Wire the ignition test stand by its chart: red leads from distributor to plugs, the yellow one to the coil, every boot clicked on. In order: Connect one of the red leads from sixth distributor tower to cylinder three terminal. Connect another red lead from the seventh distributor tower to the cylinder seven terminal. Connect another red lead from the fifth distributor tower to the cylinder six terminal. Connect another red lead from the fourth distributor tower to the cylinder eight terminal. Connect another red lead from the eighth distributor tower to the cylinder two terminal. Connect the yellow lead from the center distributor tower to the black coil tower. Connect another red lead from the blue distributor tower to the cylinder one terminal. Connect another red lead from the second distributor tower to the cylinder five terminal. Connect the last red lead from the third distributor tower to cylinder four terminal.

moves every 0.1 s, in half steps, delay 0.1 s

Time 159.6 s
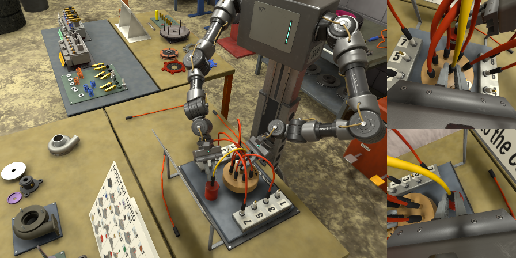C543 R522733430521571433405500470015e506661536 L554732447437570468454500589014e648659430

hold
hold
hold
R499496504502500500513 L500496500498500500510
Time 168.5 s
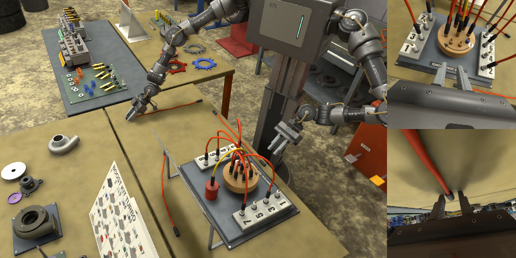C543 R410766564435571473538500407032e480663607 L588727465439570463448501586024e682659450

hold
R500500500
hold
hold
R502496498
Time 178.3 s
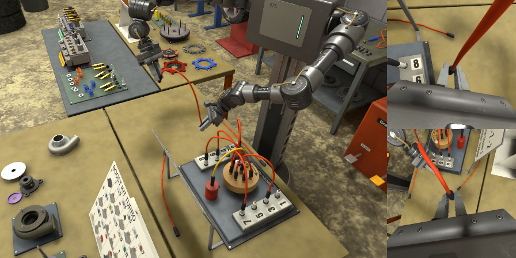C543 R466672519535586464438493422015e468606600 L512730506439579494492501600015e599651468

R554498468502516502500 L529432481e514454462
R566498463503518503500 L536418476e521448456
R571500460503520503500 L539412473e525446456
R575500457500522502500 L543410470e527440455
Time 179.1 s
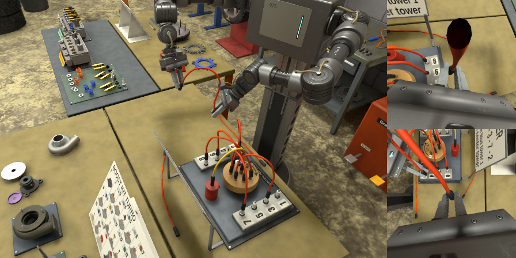C543 R490672505523588459421492439015e469610594 L525701497438579494493502600015e607633453

R574502455500520502500 L557426453e562440454
R578502452498522502500 L564430447500500502500e574446455
R579502450498522500500 L567434442e582448455
R579502450498522500500 L565446441500502502500e592460463
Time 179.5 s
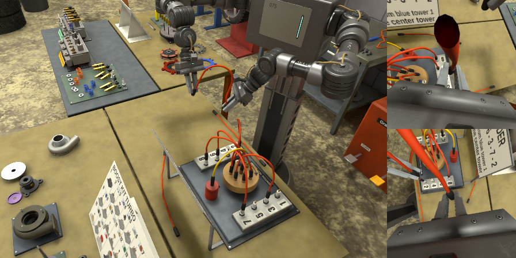C543 R504673496516589456413491451015e472610582 L536686488437578494493501600015e619621445

R577502450498520500500 L563460441
R577502448496520501500 L562478437
R578502446496522501500 L564496435500500502500
R580504446494522501500 L561518433
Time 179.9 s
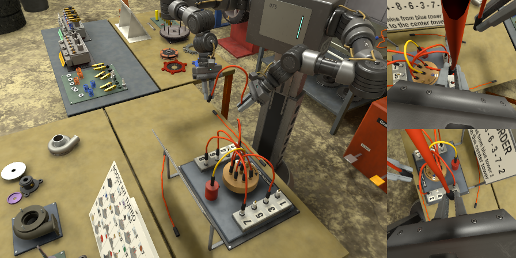C543 R520673485509588453407490465015e479611567 L549678476436577495493501600015e638615438

R581504448494522501500e562492419 L559532434498500502500
R579504450494520501500 L556544437499500504500
R576506453494518499500 L553552441
R574510455494518499500e571492433 L549558442499498504500e586536510
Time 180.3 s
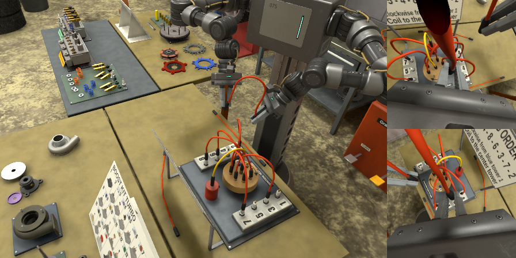C543 R536674474501586449403489480015e492610551 L561683462435576495493501600015e660622436

R576516455494518499500e580484433 L546560441499498504500
R577524459491518498500e579498438 L549564442499498504500
R580534462491516498500e576522446 L549566444499498504500
R576546471491514498500e569538452 L544560447499498504500
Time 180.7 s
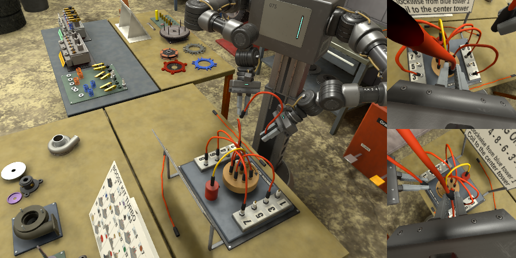C543 R552677465495584446401489493015e507609537 L571695451433574494492501600015e677630438

R569556479491514498500 L537556453
R565570488491516496500 L531552456500498502500
R563582490489518496500 L530552459500498502500
R559592491489522496500e569588481 L528550461499498504500
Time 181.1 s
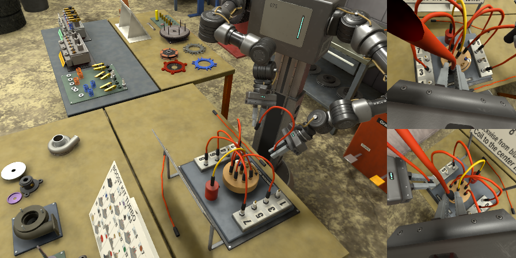C543 R568691460489580441401491506015e525622528 L580709439431572493491501600015e687636442

R551596489489526496500e568610493 L527546463
R532598489489528496500e557624510 L524544468498498502500
R512596487489530498500e546622523 L518540471500498502500
R481590486489536498500e532610532 L515542476500498502500
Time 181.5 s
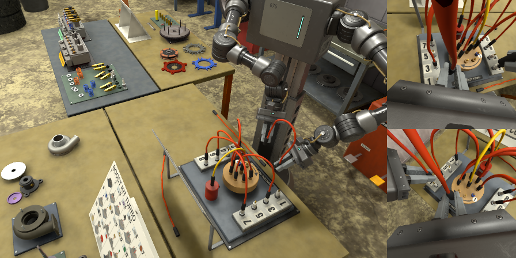C543 R577708457481576438403494522015e534639527 L585717432430571492490501600015e689639443

R455580489489542498500e520596537 L513542477
R432560497491542498500e501572534 L512540481498498500500
R423536505491538498500 L511534483498498502500
R423512513494532499500 L508528488
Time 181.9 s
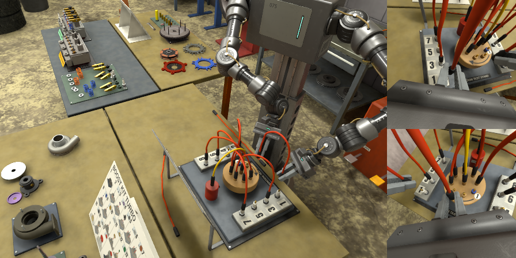C543 R570724455466573441412498548015e540658534 L588725428429570491489501599015e689642444

R431500519496524501500 L504520491
R446494516498516500500 L503512495500498500500
R462496512498510500500 L503506497
R481496506498506500500 L502502498
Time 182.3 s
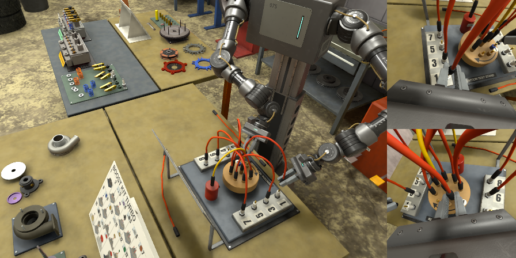C543 R556725458456571445422500563015e534662538 L589730426429569491488501599015e688645445

hold
hold
hold
hold
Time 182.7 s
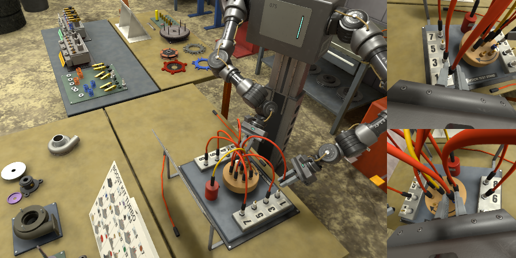C543 R554725459454571446424500565015e533663539 L589730425429569490488501599015e688645445

hold
hold
R500510500 L500508502502500498500
R498520500502500498500 L500518502
R498528500 L498524502503500495500
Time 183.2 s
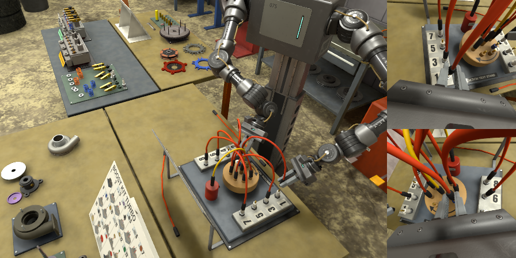C543 R554726459454571446424500565015e533663539 L589731425429570491488501599015e688645445

R498526502 L498524502
R500524502 L498522502502500498500
R500522502 L500524502
R500520500e507496496 L500520500
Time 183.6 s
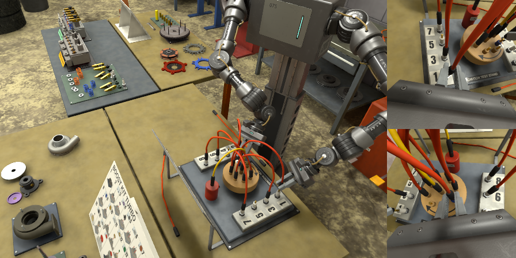C543 R553731459455572447424500565015e533663539 L589736426431572492488500599015e685648445

R500520500e507496496 L500520500
R498520500e507498496 L500522500
R500526502 L500524502
R498528500 L500528502
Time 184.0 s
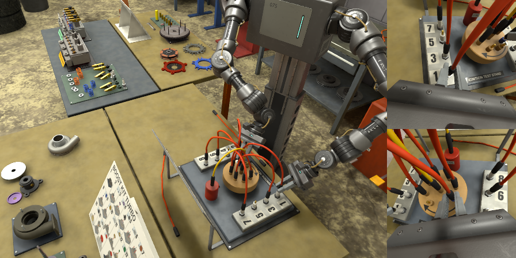C543 R554735459455571446424501565015e535663538 L589740425430571491488500599015e684651446

R498534500 L500534502
L500534502
R498526500
hold
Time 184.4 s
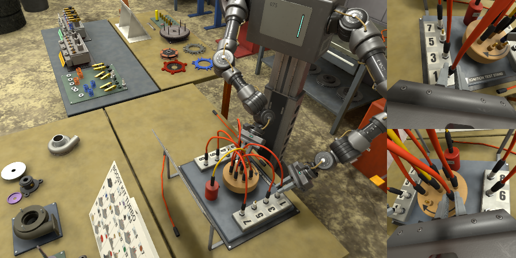C543 R554736459454569445424501565015e536663538 L589741425429570491488501599015e683652446

hold
R498512500 L500512502
R498500500 L500498502
R498496500 L498496502
hold
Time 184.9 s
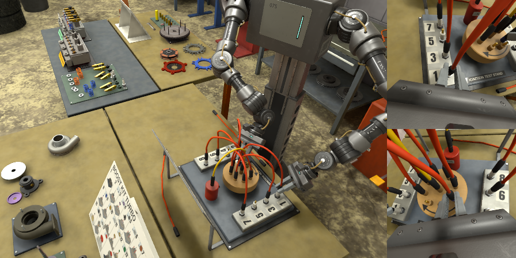C543 R554736459455571446424500565015e535664538 L589741425430571492488500599015e684651446

hold
hold
hold
R498496500500500500510 L500496502500500500513
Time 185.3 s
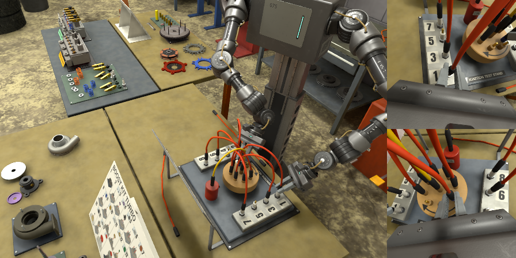C543 R554736459455572447424500565015e535664539 L589741425431572492488500599015e683651446

R498496500500500500509
hold
R500498502 L500496502
hold
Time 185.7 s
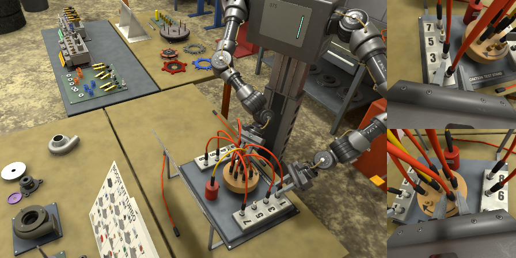C543 R553735459455572447424500565024e535663538 L589741426431572492488500599028e684651446

hold
hold
hold
hold
hold
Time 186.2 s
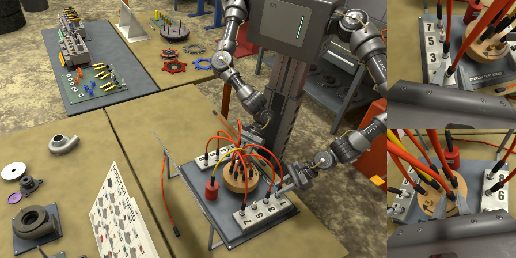C543 R554736459455572447424500565024e535663538 L589741425431572492488500599028e684651446

hold
R503500503 L506494501
R506502509 L515484503
R511500514 L529472504
R516498517 L541464507
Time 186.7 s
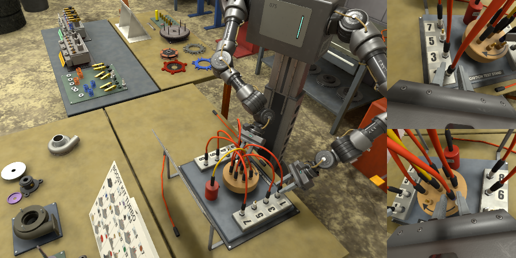C543 R554736460455572447424500565024e535664539 L590739425431572491488500599028e685650446

R527496512 L551466507e548464504
R534496505e521516504 L553476507
R545494490 L544490505
R549492481503496503500 L531500503
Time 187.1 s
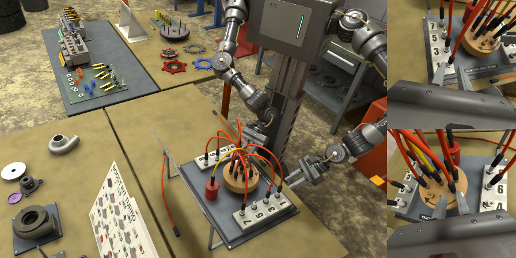C543 R560735462455572447424500565024e539667540 L601733427431572491488500599028e696643447

R547492481508480508500 L515502503
R538494494513464513500
R527496510521442522500
R522496524529424530500e468462484
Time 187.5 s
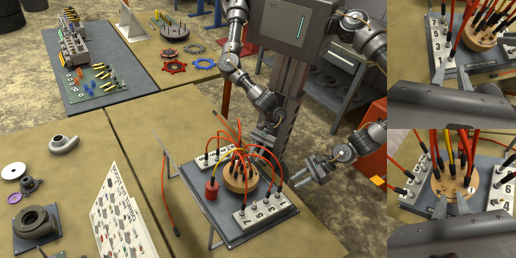C543 R569734459460573444414491550024e542664536 L604733427431572492488500599028e698642448

R517498531530416536500e465450481
R519498531529416537500e469444480
R519500531526420535500e469458488
R519500531524422536500e470470494
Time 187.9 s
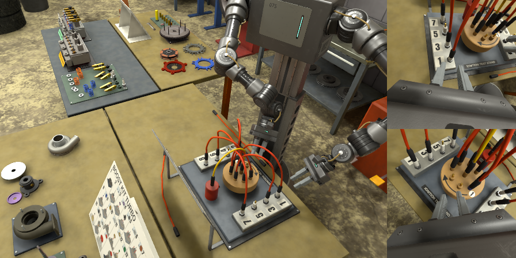C543 R572733464473575440406466500024e537656534 L604733427431572492488500599028e698642448

R520500535520422537500e471478498
R521498540519418539500e472480502
R522498544517418541500e476480501
R526496543515418542532e482482500
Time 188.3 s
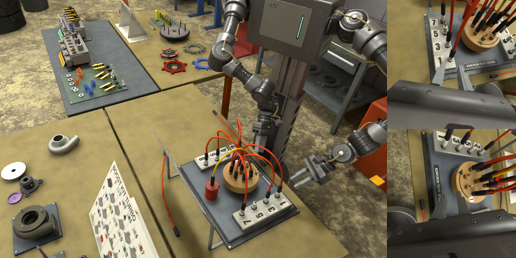C543 R577733471486579441433448447024e531651533 L604733427431572492488500599028e698642448

R529498541513422542500e490494500
R532498536511424541500e496500501
R535500529507424541500e500506502
R534504523505420542500e502504502
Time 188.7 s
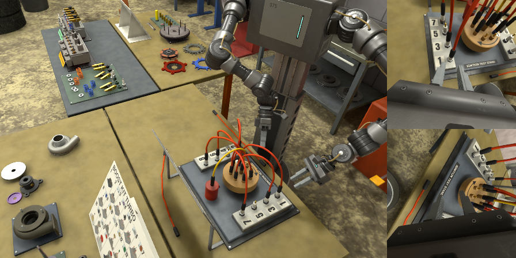C543 R582733479495582443488443419045e528649533 L604733427431572492488500599028e698642448

R531512518503418542500e499510504
R525516511503416540500e493508506
R518522506500416539500e487516513
R511524502496418536500e485514514
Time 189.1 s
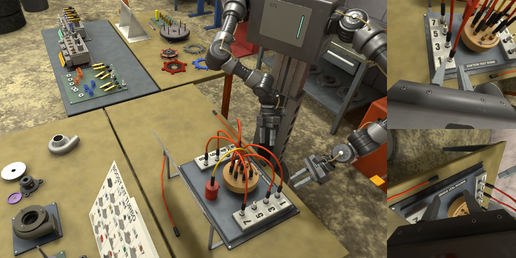C543 R589735483504583445557453432056e527651534 L604733427431572492488500599028e698642448

R504532499494416536500e481516516
R499536494490414537500e483512514
R496538493488412537500e482520518
R494540491485412536500e484524520
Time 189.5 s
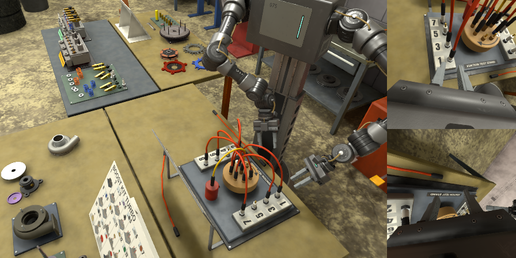C543 R590741483513583446591468472056e525653537 L604733427431572492488500599028e698642448

R492540492485420534500e487522517
R492536492484426530500e493522516
R494528493487442523500e495520515
R495520497489460517500e498510509
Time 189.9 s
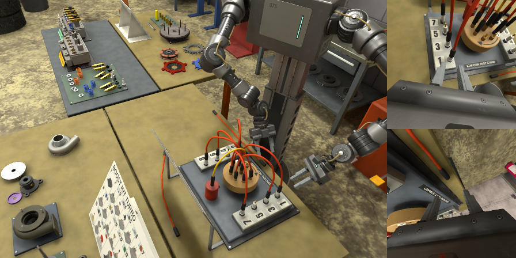C543 R589749481523583449595491529056e523657540 L604733427431572492488500599028e698642448

R498510498493480508500
R500504500497492503500
hold
hold
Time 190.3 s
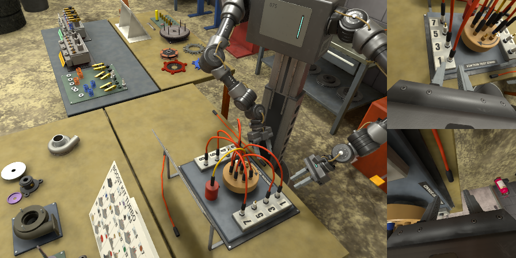C543 R588751480527582449589500547056e523659541 L604733427431572492488500599028e698642448

R500498500
hold
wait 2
R502512502500500500469e502518510
R503528503e506536519
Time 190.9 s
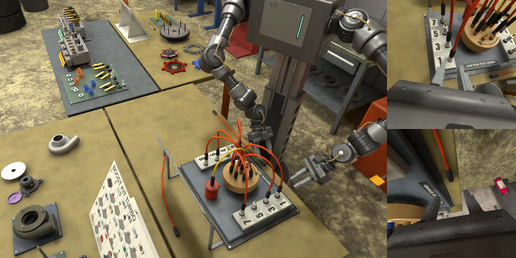C543 R588751480527582449588500547056e523659541 L604733427431572492488500599028e698642448

R503544505e514542519
R503550505500498500500e521536514
R503548503e523530511
R502540502e520532516
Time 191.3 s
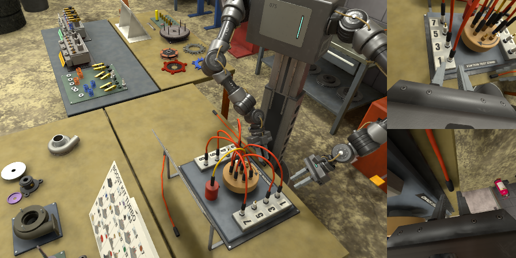C543 R589760481527582449588500547025e525666544 L604733427431572492488500599028e698642448

R500532502e514530517
R498524502e511526514
R498512500e506514509
Re503506503
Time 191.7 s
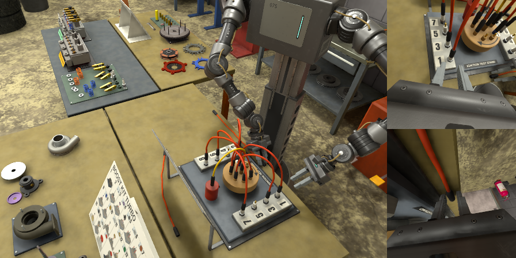C543 R589766481527582449588500547025e529671547 L604733427431572492488500599028e698642448

hold
R500500500500500500475 L500500500
hold
hold
